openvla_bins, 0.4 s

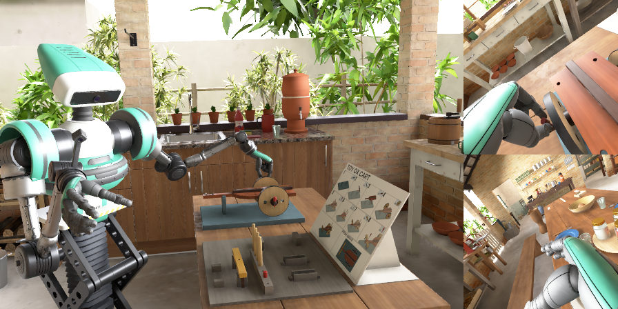R -241 109 804, 90 36 -23, -29 12 -95, 96, tips 15 -12 123, 21 106 124, 4 106 125, -13 107 122, -28 104 102. L 152 110 1845, 4 99 10, -99 5 -9, 1, tips 16 -34 124, 17 -56 126, 7 -45 62, -10 -43 56, -22 -41 51. Base. Camera 603, -4 -98 -19

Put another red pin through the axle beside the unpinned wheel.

128 128 128 128 128 128 255 128 128 128 128 128 128 128 128 128 128 128 128 128 128 128 128 139 130 129 128 130 0 128 128 128 128 128 128 128 128 128 128 128 128 128 128 128 128 128 128
